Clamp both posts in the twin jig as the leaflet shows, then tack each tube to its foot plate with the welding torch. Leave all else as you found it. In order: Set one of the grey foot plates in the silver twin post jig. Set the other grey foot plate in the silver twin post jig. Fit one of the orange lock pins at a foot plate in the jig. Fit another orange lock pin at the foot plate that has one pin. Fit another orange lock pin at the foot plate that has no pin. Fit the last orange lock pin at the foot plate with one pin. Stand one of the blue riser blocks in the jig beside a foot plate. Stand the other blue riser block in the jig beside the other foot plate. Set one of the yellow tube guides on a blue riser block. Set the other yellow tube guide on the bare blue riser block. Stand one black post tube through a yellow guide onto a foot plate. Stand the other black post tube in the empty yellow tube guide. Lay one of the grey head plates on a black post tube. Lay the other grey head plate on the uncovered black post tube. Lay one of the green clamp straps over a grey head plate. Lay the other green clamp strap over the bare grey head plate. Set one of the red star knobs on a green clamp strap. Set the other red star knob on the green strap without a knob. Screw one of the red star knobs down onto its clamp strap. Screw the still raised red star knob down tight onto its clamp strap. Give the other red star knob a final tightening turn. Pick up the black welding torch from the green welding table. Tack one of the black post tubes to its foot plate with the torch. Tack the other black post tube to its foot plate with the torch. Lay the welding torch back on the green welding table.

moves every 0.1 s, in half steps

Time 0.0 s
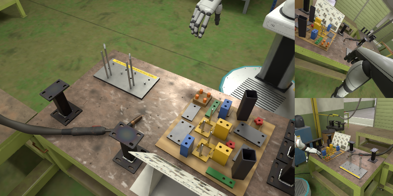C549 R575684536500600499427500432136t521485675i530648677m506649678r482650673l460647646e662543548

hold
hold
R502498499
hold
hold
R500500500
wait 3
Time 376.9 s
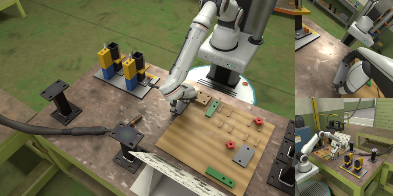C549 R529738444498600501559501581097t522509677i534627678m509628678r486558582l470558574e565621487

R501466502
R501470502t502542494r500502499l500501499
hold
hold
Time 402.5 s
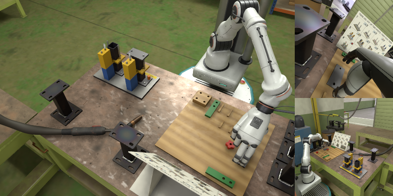C549 R594726371499600499435499424118t521497677i534636678m509636678r486557594l470555584e605642501

hold
hold
hold
hold
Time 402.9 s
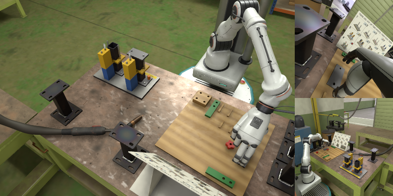C549 R594726371499600499435499424118t521497677i534636678m509636678r486557594l470555584e605642501

hold
hold
hold
hold
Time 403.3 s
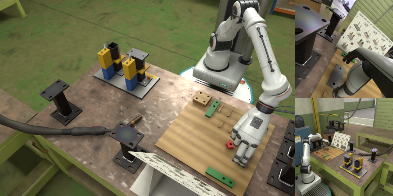C549 R594726371499600499435499424118t521497677i534636678m509636678r486557594l470555584e605642501

hold
hold
R501514502
R500528500500502500500
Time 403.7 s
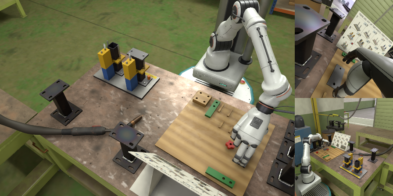C549 R594727371499600499435499424118t521497677i534636678m509636678r486557594l470555584e605642501

R501536502
R501530502
R499526503
R499522503
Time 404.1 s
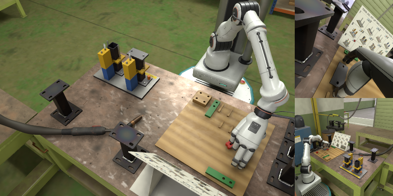C549 R594735371499600499434499425118t521497677i534636678m509636678r486557594l470555584e605643499

hold
hold
hold
hold
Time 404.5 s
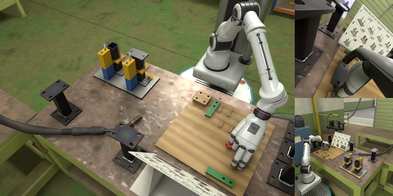C549 R594736371499600499434499425118t521497677i534636678m509636678r486557594l470555584e605643499

R501502502t500506500i500494500m500494500
R501504502t500511500i500489500m500489500
Rt501505501i500499500m500497500r500500499
R496504502500502500500t501511501i499497500m500495500r500500496l500501497
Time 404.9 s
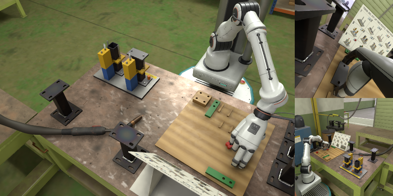C549 R594736371499600499434499425106t521501676i534628678m509630678r486557594l470555584e605643498

R490504498498506501500t501516501i499495501m500494500l501501496
R481506494498512501500r500500496
R477506489498514501500i500496500m500495500r500500496l501501496
R474506488498514501500t501514500i500496500r500500496
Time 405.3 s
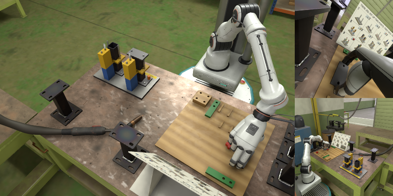C549 R592736369500600499429499429100t521504677i533625679m509626678r486557589l470557580e605645496

R472506489501516502500r500501496l500501497
R472506489501516502500t501515500m499497500r500501496l500501497
R472506489499516503500m499496500r500501496l500501497
R473508491500516500500r499501496l500501497
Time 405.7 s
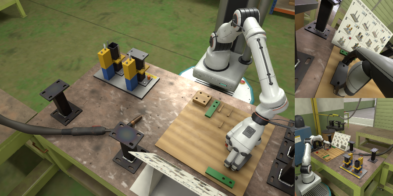C549 R587736367500600499422499437099t521504677i534625679m509625678r486558584l470558575e604648492

R473508491501514502500
R477508494501514502500t501515500i500496500m500496500r499501497l500501498
R483508497501516502500
R487508502501516502500t501516500r500502498
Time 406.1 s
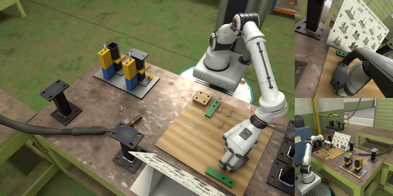C549 R583736365500600499417499445099t521504676i534624679m509625678r486559580l469559573e604651488

R490506503501516502500
R488506503500516500500i499495500m500495500r500502499
R489506505500516500500
R489508505501516502500
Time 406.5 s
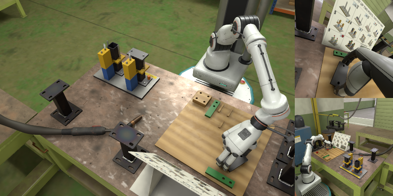C549 R581736365500600499410499455098t520505676i534624678m510625678r486561579l469559572e604653486

R491508504501516502500
R491506504501516502500t503516501m499495500
R491506504501516502500
R491508504500516500500
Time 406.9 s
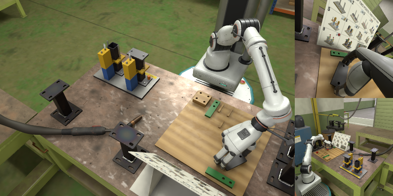C549 R580736365499600499407499464099t519504676i534624678m509625678r486561579l469559572e605656484

R490508503500516500500
R489508505501516502500t505516500
R489508505501516502500
R491508504501516502500
